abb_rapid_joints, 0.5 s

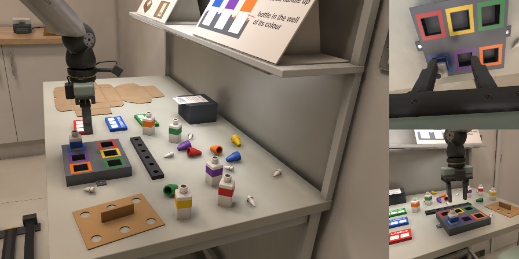R joints -12 9 19 127 -6 44 39, 367 179 112, 2 -1 -100, -7 -100 1, 52. Torso joints 466. Base. Camera 292 -695 465, 37 84 -39, 92 -38 5
MoveAbsJ [-12.1,8.8,18.6,127.3,-5.7,44.1,38.8], vmax, fine, tool0;
g_MoveTo 51.8;
Set_torso [466.0];
Set_base [0.0,0.0,0.0];

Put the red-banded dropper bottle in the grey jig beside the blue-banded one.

MoveAbsJ [-3.8,13.5,10.0,119.9,-9.1,44.2,36.4], vmax, fine, tool0;
